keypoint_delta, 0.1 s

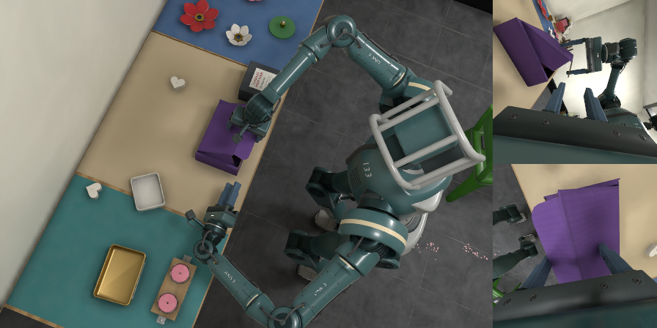R 114 1502 646, -13 99 6, -92 -15 35, 88. L 80 1484 460, 36 0 93, 47 -86 -18, 36. Base. Camera 1618, 8 94 34, 100 -8 0

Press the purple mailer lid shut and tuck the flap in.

R512512495456506518480480508 L500500500 B500500500
